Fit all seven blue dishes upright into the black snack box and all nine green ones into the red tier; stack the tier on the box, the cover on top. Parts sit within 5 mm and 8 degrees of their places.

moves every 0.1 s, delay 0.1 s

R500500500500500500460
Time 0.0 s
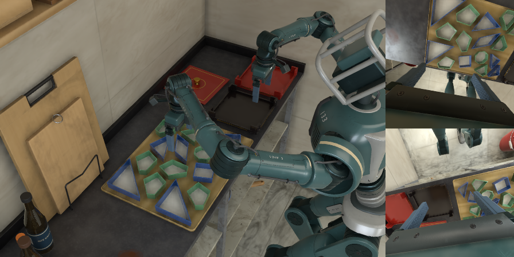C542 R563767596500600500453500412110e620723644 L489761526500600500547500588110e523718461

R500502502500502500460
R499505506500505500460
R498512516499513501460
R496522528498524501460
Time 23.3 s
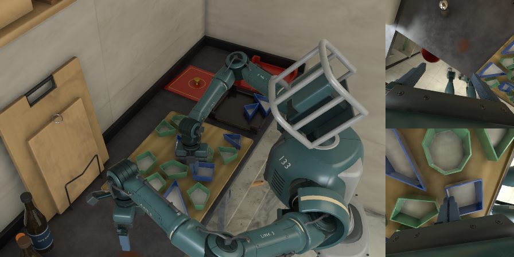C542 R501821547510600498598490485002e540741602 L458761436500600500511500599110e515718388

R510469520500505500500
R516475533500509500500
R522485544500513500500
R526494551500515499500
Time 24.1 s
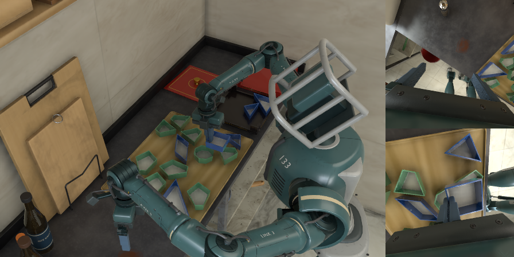C542 R518808580508600495588491453002e582742619 L458761436500600500511500599110e515718388

R528500555500516499500
R528500555501516500500
R528500555501516500500e541514493
R527499555501516500500e533513493
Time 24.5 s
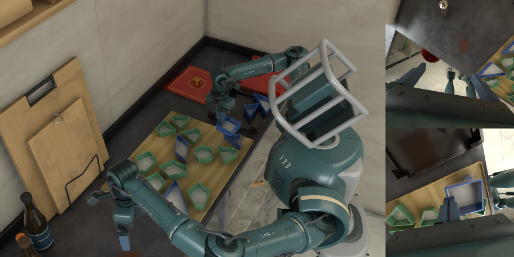C542 R531808604506600494574491433002e603747618 L458761436500600500511500599110e515718388

R527500554500516500500e529511492
R527500554500516499500e523508493
R527499555501516499500e517507494
R527499554501515499500
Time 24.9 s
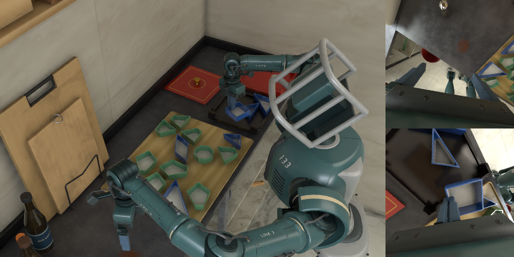C542 R541808625505600492558490419002e612751615 L458761436500600500511500599110e515718388

R527499554501515500500
R526500553501515500500
R522503546501514500500
R516506535500510500500e494501502
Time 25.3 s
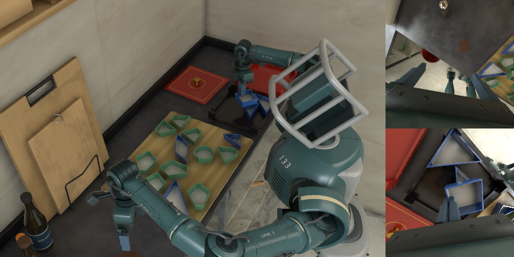C542 R553808648503600491538490408002e615751614 L458761436500600500511500599110e515718388

R509508520501505500500
R503509509501502500500
R501507503
hold
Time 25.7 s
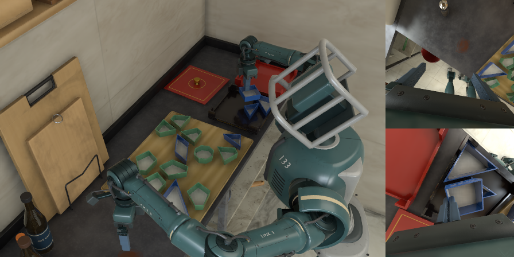C542 R558811658502600491529491405002e614752615 L458761436500600500511500599110e515718388

R499500499
hold
hold
R500500500
